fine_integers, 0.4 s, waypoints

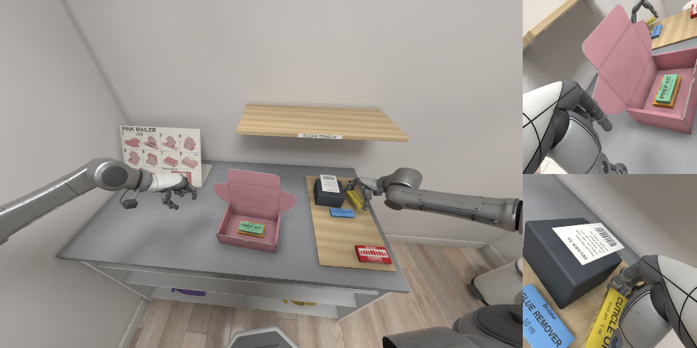R 594 -497 62, -2 6 -100, 99 14 -1, 95, tips 9 -6 134, 25 105 136, 7 104 135, -11 104 131. L 556 212 192, 5 -7 -100, -53 84 -8, 30, tips 13 -19 134, 16 -83 135, 6 -47 80, -11 -43 71. Base. Head -7 42. Camera 138 -11 682, 73 -9 -68, -12 -99 0
59376,-49706,6219,-20189,-23334,-538,9459,934,-613,13361,2508,10488,13569,672,10444,13492,-1111,10401,13095,55597,21198,19175,-8621,29907,-1216,2993,1337,-1869,13371,1622,-8300,13534,624,-4664,8014,-1107,-4317,7143,0,0,0,-1200,7390

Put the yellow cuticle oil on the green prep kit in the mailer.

51434,-48749,9219,-16119,-24932,-1492,8018,734,888,13561,2485,9829,13682,659,9870,13524,-1114,10071,13198,55613,21210,19175,-8586,29887,-1235,3039,1288,-1879,13366,1617,-8278,13531,618,-4659,8018,-1108,-4340,7194,-6,12,4,-1172,7402
